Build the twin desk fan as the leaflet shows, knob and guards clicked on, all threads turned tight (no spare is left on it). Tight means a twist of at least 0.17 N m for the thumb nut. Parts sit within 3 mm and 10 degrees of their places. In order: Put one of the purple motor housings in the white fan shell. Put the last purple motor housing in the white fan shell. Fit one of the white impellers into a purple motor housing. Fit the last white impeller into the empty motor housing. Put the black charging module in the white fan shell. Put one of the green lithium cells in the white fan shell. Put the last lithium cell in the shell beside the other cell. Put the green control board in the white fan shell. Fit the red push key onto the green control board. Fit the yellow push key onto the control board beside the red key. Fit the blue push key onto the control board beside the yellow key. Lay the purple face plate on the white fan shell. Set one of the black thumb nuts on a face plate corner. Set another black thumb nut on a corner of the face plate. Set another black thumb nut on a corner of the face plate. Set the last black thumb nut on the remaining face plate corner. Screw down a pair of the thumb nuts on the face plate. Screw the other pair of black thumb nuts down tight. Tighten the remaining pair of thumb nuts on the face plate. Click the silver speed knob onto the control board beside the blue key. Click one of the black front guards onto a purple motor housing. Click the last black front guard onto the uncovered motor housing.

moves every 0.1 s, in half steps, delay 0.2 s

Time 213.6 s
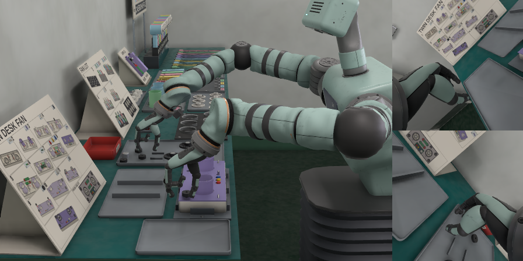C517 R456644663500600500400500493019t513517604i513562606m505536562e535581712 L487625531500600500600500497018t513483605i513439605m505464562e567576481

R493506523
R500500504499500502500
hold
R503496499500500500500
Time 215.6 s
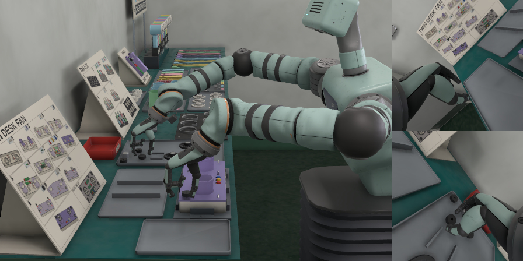C517 R451652675500600500401500487019t513517604i513562606m505536562e536586714 L487625531500600500600500497018t513483605i513439605m505464562e567576481

hold
hold
Rt500505500i500494500
R502498501
Rt500505500i500494500
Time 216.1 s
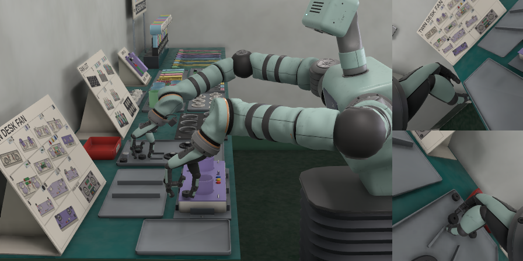C517 R451654675500600500401500487019t513517604i513561606m505536562e536587714 L487625531500600500600500497018t513483605i513439605m505464562e567576481

Rt500504500i500493500
Rt500504500i500493500
Rt500503499i500495498
Rt500505499i501494498m500500498
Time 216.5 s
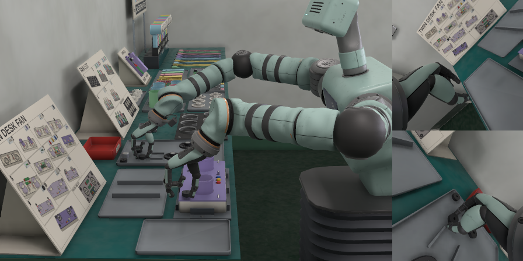C517 R451654675500600500401500487011t513522605i512555606m505536562e536587714 L487625531500600500600500497018t513483605i513439605m505464562e567576481

Ri501495498m500500497
Rt500509498i501493498
Rm500500497
hold
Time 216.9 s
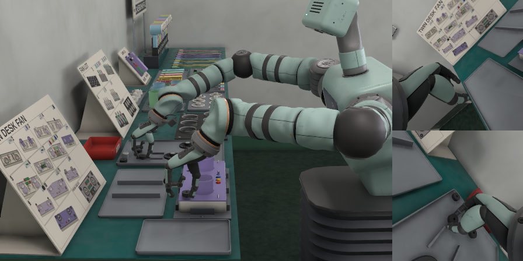C517 R451654675500600500401500487011t513522605i513554605m505536560e536587714 L487625531500600500600500497018t513483605i513439605m505464562e567576481

hold
R504478500t501507499m500500498
R505456498
R512432486
R521416468500502500500
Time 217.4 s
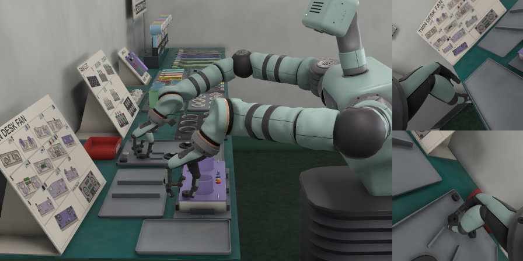C517 R451652675500600500401500487010t512522605i513554605m506536557e536586714 L487625531500600500600500497018t513483605i513439605m505464562e567576481

R538416439500504500500
R554428411500504500500
R563454395501504498500
R566480388501506498500
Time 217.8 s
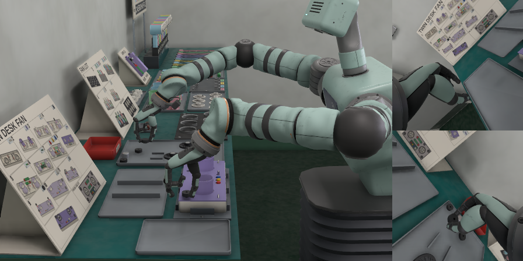C517 R457635665499600500401499489011t513522605i513554605m506536556e538575714 L487625531500600500600500497018t513483605i513439605m505464562e567576481

R568494389498506499500
R568498389498506499500
R568498389500506500500
R567496391500504500500
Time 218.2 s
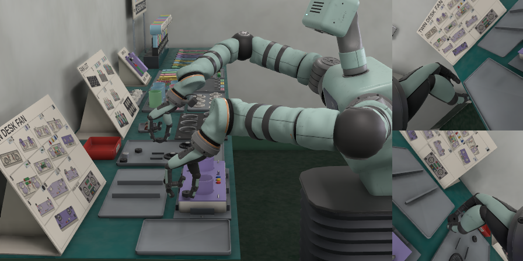C517 R469631644500600500400500492011t513522605i513554605m506536556e534571707 L487625531500600500600500497018t513483605i513439605m505464562e567576481

R567496391499504497500e469496417
R568498389499506497500e471500407
R567498391500506500500
R567496391500504500500
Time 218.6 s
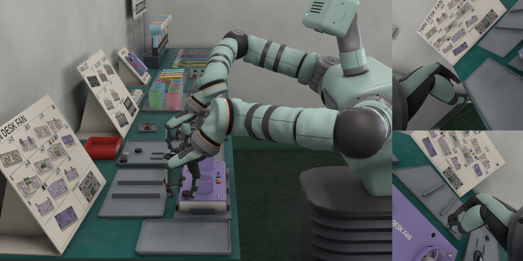C517 R485631616500600500400500497011t513522605i513554605m506536556e526568685 L487626531500600500600500497018t513483605i513439605m505464562e567576481

R567498391498504499500
R566496392498504499500
R560498405500504500500
R552502421499504502500
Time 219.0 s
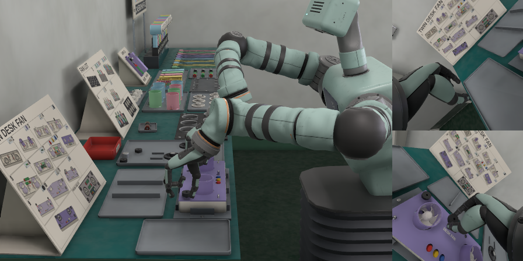C517 R498631594500600500400500501011t513522605i513554605m506536556e524566666 L487625531500600500600500497018t513483605i513439605m505464562e567576481

R534518450
R516536477
R505540494498500499500e494536486
R504534502e492536494
